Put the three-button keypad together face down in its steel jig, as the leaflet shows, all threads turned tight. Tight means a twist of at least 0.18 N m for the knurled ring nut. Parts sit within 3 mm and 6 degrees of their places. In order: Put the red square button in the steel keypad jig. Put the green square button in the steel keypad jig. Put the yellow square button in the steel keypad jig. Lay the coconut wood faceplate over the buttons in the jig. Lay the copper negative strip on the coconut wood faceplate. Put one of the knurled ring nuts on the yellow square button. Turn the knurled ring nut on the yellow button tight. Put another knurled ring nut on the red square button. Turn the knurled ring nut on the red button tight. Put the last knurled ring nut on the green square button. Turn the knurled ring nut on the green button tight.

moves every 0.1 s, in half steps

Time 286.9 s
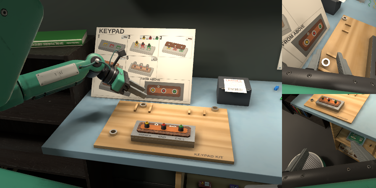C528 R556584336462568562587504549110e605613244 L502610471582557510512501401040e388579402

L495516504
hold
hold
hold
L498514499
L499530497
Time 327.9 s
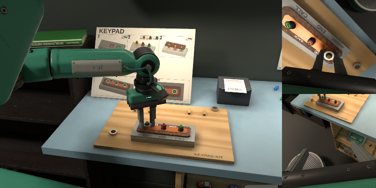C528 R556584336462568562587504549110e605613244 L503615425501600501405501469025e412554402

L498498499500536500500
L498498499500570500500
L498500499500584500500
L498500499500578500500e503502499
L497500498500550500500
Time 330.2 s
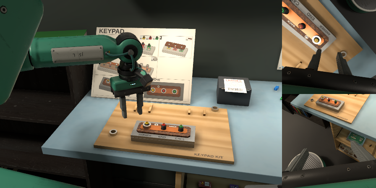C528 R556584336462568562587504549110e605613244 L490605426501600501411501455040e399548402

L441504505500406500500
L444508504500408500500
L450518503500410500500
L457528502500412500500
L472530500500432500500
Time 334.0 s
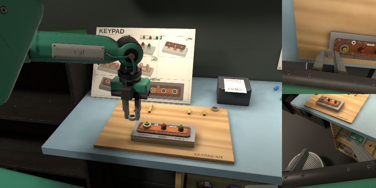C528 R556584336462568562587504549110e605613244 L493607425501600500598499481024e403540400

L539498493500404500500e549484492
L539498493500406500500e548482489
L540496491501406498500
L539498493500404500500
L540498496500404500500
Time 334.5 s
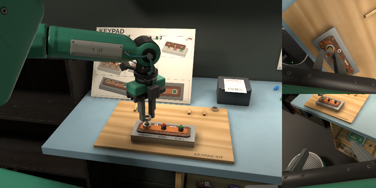C528 R556584336462568562587504549110e605613244 L505607424501600500576499565024e415535397

L539500493500406500500
L540500491501406498500
L537502492501408498500
L534504494500426500500
L524508495500448500500
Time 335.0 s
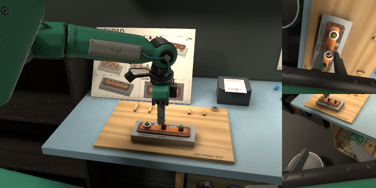C528 R556584336462568562587504549110e605612244 L515608423501600500508499600024e427533394

L512506496500470500500
hold
hold
hold
L498498499
L498502499
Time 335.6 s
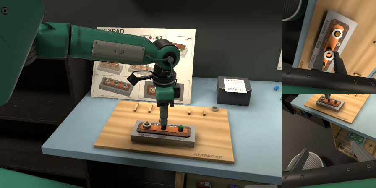C528 R556584336462568562587504549110e605612244 L516609422501600501499499600024e429534393

L498508499
L498512499
L498514499
L497514498
L497510498
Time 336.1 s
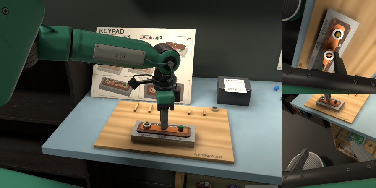C528 R556584336462568562587504549110e605612244 L516613422500600501500499600024e430535393

L498504499
L498500499
hold
hold
L497502498
L497506498500506500500
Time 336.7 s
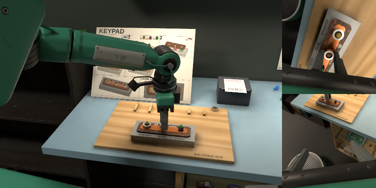C528 R556584336462568562587504549110e605612244 L516614422501600501500499600024e430536394

L498504499500544500500
L498502499500588500500
L498502499500606500500
L498502499500610500500
L498502499500610500500
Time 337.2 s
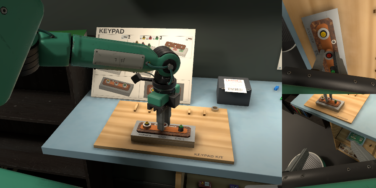C528 R556584336462568562587504549110e605612244 L516614423500600501567499575024e429540396

L498502499501612498500e496520507
L498502499499612497500
L498502499500614500500
L498502499500612500500
L498502499500612500500
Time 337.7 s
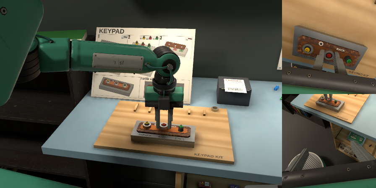C528 R556584336462568562587504549110e605612244 L516614423500600500598500480024e427545397

L498502499501612498500
L498502499501612498500
L498502499500610500500e499514502
L498502499500612500500
L498502499500610500500
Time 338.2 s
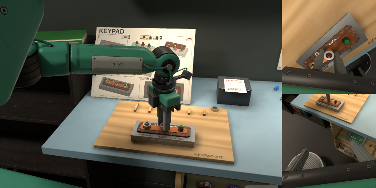C528 R556584336462568562587504549110e605612244 L516614423501600501534500406024e426549398

L498502499500612500500
L498502499500612500500
L498500499500610500500
L498500499500612500500
L497500498500612500500
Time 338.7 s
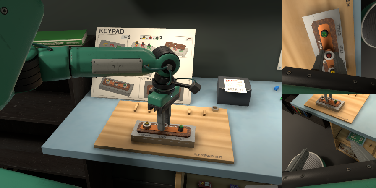C528 R556584336462568562587504549110e605612244 L516614423500600501436501423024e426553399

L497500498500610500500e502510501
L498500499498610499500
L498500499500612500500
L498500499500608500500
L498500499500608500500
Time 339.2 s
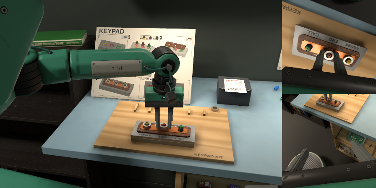C528 R556584336462568562587504549110e605612244 L516614423501600500401501516024e425555400

L498500499500612500500
L498500499501612498500
L498500499501604498500e500504500
L498500499500562500500
L498500499500522500500
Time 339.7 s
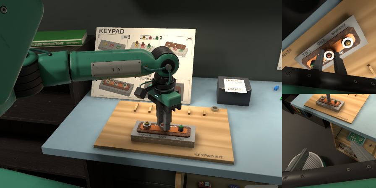C528 R556584336462568562587504549110e605612244 L516614423501600500451500587024e425557400

hold
hold
L498500499500500500511
hold
hold
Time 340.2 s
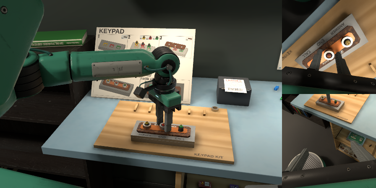C528 R556584336462568562587505549110e605613244 L517615423501600500452500588035e425557400

L497498498
L497498498501474498500
L497498498500432500500
L498498499500402500500
L498496499500392500500
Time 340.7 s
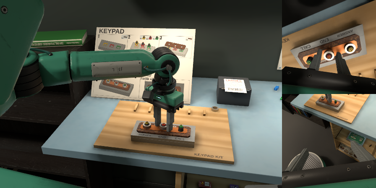C528 R556584336462568562587504549110e605612244 L516615423501600500420500560035e425556400

L498496499500390500500
L497498498500390500500
L497498498500392500500
L497498498500392500500e502488497
L498498499500390500500
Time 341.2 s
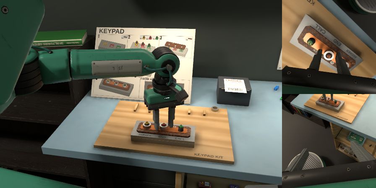C528 R556584336462568562587504549110e605613244 L516615423500600500407500462035e426554399

L498498499501390498500
L498498499501390498500
L497498498500392500500
L497498498500390500500
L498498499500392500500e508486495
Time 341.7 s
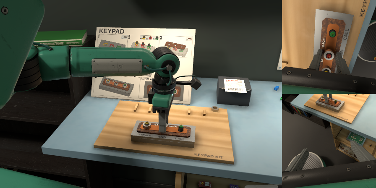C528 R556584336462568562587504549110e605612244 L516615422501600501485501401035e426551399

L498498499500392500500
L498496499500390500500
L497498498500392500500
L497498498501392498500
L498498499501390498500
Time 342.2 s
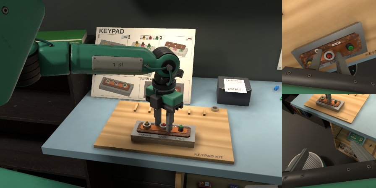C528 R556584336462568562587504549110e605612244 L516615423501600500577500436035e426547398

L498496499500392500500
L498498499500392500500e511484493
L498498499500392500500
L497498498500392500500
L497498498500392500500
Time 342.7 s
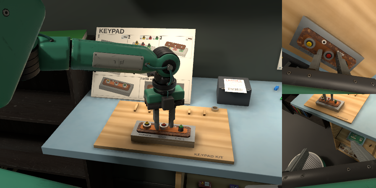C528 R556584336462568562587505549110e605612244 L516615423501600501595499531035e428543397

L497498498500390500500
L498496499500390500500
L498498499498390499500
L498498499500392500500e513480489
L497498498500416500500
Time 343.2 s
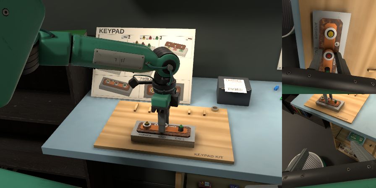C528 R556584336462568562587504549110e605612244 L516615423501600500522499598035e429538395

L497498498500460500500
hold
hold
L498496499500500500465
hold
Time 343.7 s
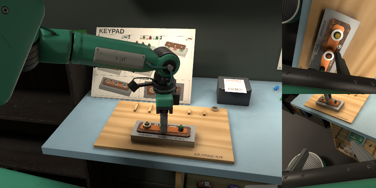C528 R556584336462568562587504549110e605612244 L516615423500600500504500600025e430537394

hold
L497498498
L497498498501526498500
L498498499501570498500
L498498499500600500500
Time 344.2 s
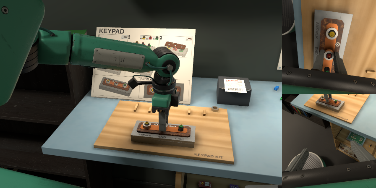C528 R556584336462568562587504549110e605612244 L516615423501600501537499593024e429538395

L498498499500610500500
L498498499500610500500
L498498499500610500500
L497498498501610498500
L497498498501612498500
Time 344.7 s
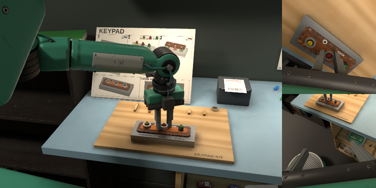C528 R556584336462568562587505549110e605612244 L516615423501600501599499516024e427544397

L497498498500612500500
L498498499500610500500
L498498499500610500500e502512501
L497498498500612500500
L498498499501610498500
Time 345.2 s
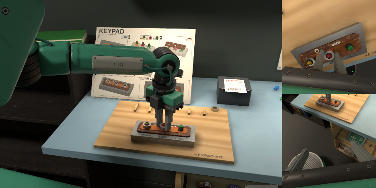C528 R556584336462568562587505549110e605613244 L516615423501600500563500422024e427548398

L498498499501610498500
L498498499500610500500
L498498499500610500500
L498498499500610500500
L497498498501612498500
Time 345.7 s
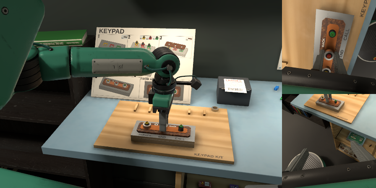C528 R556584336462568562587504549110e605612244 L516615423501600500465500406024e426552399

L497498498501612498500
L498498499500610500500
L498498499500612500500e507506500
L498498499500612500500
L498498499500610500500
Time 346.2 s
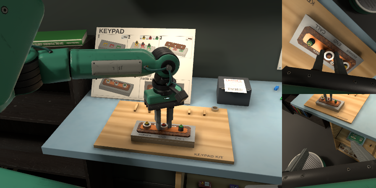C528 R556584336462568562587504549110e605613244 L516615423501600500401501483024e425554399

L498498499500612500500
L498498499501610498500
L498498499501612498500
L498498499500610500500
L498498499500612500500
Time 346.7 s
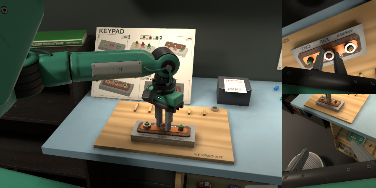C528 R556584336462568562587504549110e605613244 L516615423501600500435500576024e425557400

L498498499501588498500
L497498498501542498500
hold
hold
L498498499500500500511
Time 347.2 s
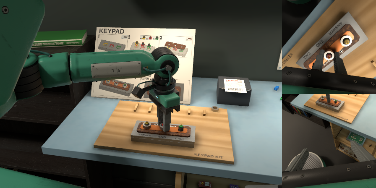C528 R556584336462568562587504549110e605613244 L516615423501600500460500592024e425558400

hold
hold
hold
L497498498500492500500
L497498498500454500500
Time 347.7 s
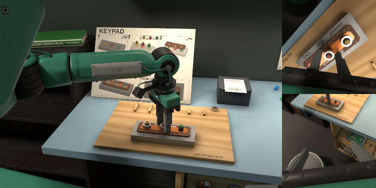C528 R556584336462568562587504549110e605613244 L516615423501600500453500589035e425558400

L498498499500412500500
L498498499500394500500e507490497
L497498498500390500500
L497498498500390500500
L498498499500390500500
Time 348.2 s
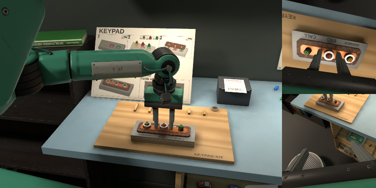C528 R556584336462568562587504549110e605612244 L516615423500600501400500510035e425555400

L498498499500388500500
L497498498500388500500
L497496498501388498500e505488499
L498496499501390498500
L498498499500392500500
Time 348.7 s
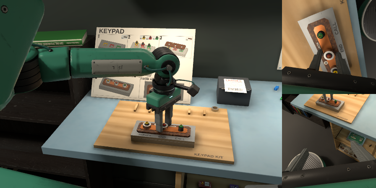C528 R556584336462568562587504549110e605612244 L516615423501600501442501419035e426553399

L498498499498390499500
L498498499501390498500
L497498498500388500500
L497498498500388500500e508484495
L498496499500390500500
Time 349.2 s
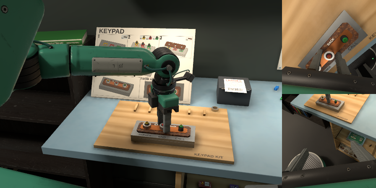C528 R556584336462568562587504549110e605612244 L516615423501600500541500409035e426550399

L497496498500392500500
L497498498500390500500
L498498499500388500500
L498498499500390500500
L498498499500390500500
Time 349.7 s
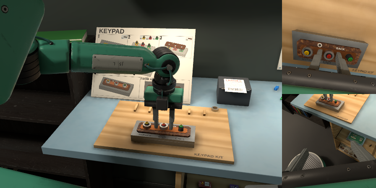C528 R556584336462568562587504549110e605612244 L516615423501600500599499488035e427546398

L497498498500390500500e509484493
L497496498500388500500
L497496498500390500500
L498498499500388500500
L498498499500390500500
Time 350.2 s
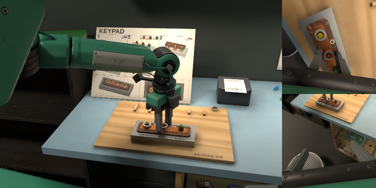C528 R556584336462568562587504549110e605612244 L516615423501600500560499580035e428541396

L498498499500390500500
L497498498500398500500
L497496498500436500500
L498496499500476500500
hold
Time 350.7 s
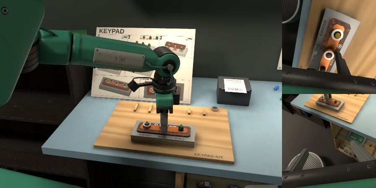C528 R556584336462568562587504549110e605612244 L516615423501600501504499600035e429538395

L498500499500502500465
hold
L497498498
hold
L497498498500508500500
L497498498500546500500e502506501
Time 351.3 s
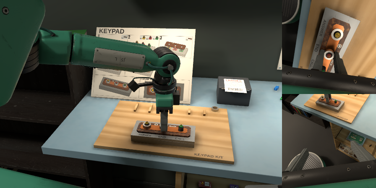C528 R556584336462568562587504549110e605612244 L516615423501600501507499600024e429538395

L497498498500586500500
L497498498500606500500
L497498498500610500500
L498498499500610500500
L498498499500612500500
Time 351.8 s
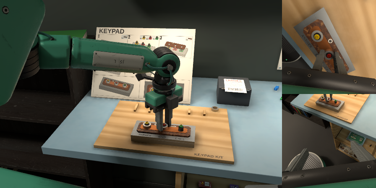C528 R556584336462568562587504549110e605612244 L516615422500600500585499553024e428542396

L497498501500610500500
L497498501501610498500
L498498499501612498500
L498500499501612498500
L498500499500612500500
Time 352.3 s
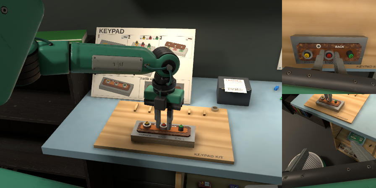C528 R556584336462568562587504549110e605612244 L516615423501600501589500454024e426548398

L498498499500610500500e502512501
L498500499500610500500
L498500499501610498500
L498500499501610498500
L498500499500612500500
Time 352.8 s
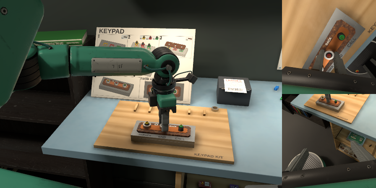C528 R556584336462568562587504549110e605612244 L516615423501600501506501400024e426551399

L498500499500612500500
L498500499500610500500
L498500499500610500500
L498500499500612500500e504510500
L498500499500610500500
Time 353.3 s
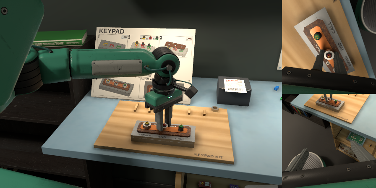C528 R556584336462568562587504549110e605612244 L516615423501600500417501445024e426554399

L497500498500612500500
L497500498500610500500
L497500498500612500500
L497500498500610500500
L497500498500610500500
